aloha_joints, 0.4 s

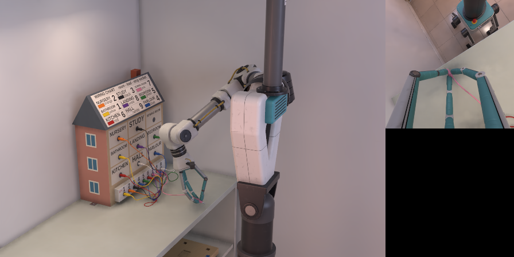R joints 76 61 -112 119 79 -80 36, 355 -330 37, -31 -14 -94, 86 39 -34, 8, tips 0 -12 198, 9 4 199, -9 4 199. Torso joints 523. Base. Camera -472 1439 1011, 41 -85 -33, -90 -43 -1
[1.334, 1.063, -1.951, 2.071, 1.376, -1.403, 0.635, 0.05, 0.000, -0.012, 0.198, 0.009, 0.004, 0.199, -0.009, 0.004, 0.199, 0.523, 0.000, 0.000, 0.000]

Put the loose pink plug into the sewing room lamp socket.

[1.347, 1.072, -1.944, 2.086, 1.387, -1.419, 0.636, 0.00, 0.000, -0.006, 0.196, -0.004, 0.000, 0.194, 0.005, 0.000, 0.194, 0.523, 0.000, 0.000, 0.000]
